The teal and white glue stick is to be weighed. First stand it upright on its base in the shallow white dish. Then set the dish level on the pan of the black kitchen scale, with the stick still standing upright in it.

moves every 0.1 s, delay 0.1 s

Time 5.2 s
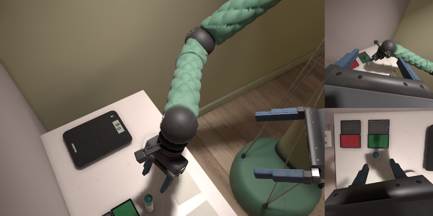C554 R496681318473593475430499571060e541662451 L544607311411539521523500597110e688578217

R498512495500500498500
R500505500500500499500
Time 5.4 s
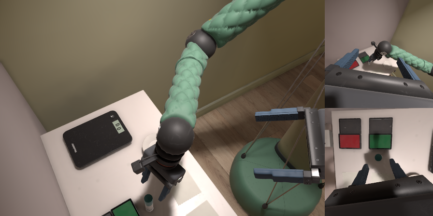C554 R495685316475594475430500571060e541662449 L544607311411539521523500597110e688578217

hold
R500499501
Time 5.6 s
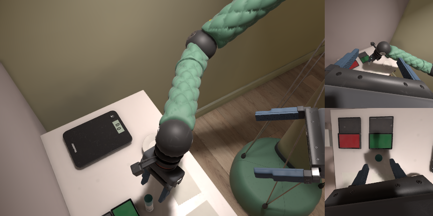C554 R495685316475594476430500571060e541662449 L545607311410539521523500597110e689578217

hold
hold
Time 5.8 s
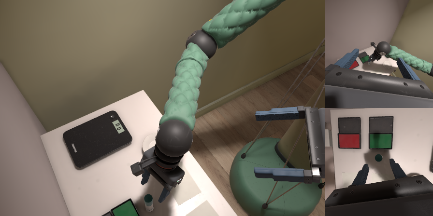C554 R495685316475594476430500571060e541662449 L545607311410539521523500597110e689578217

hold
hold
hold
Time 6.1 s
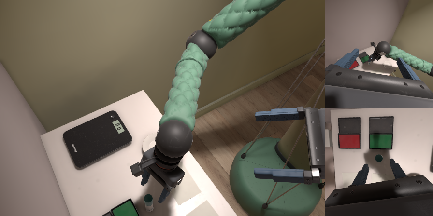C554 R495685316475594476430500571060e541662449 L544607311411539521523500597110e689578217

R501497504
hold
hold
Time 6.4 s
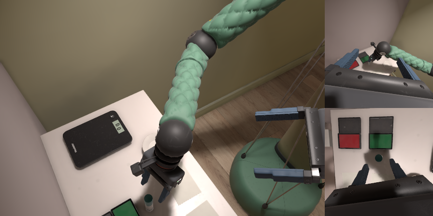C554 R495685317475594476430500571060e541662450 L544607311411539521523500597110e688578217

hold
R500501500
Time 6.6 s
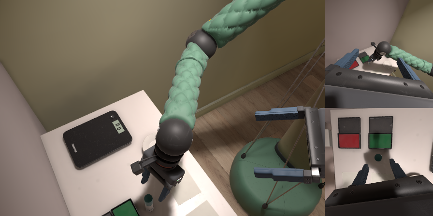C554 R495685317475594476430500571060e541662450 L544607311411539521523500597110e688578217

R498505500
R497512498
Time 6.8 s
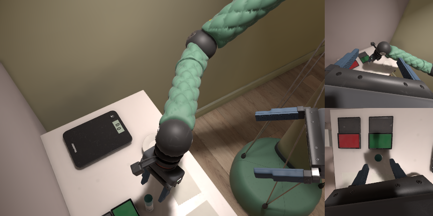C554 R495686316475594476430500571060e541662449 L544607311411539521523500597110e689578217

R495518496
R494523495
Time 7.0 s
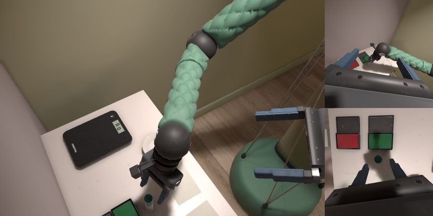C554 R494691315475594476430500571060e542663448 L544607311411539521523500597110e689578217

R493526495
R493524496
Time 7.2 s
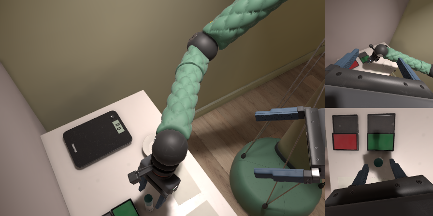C554 R492697314475594476430500571060e543663447 L544607311411539521523500597110e688578217

R495518497
R497511498
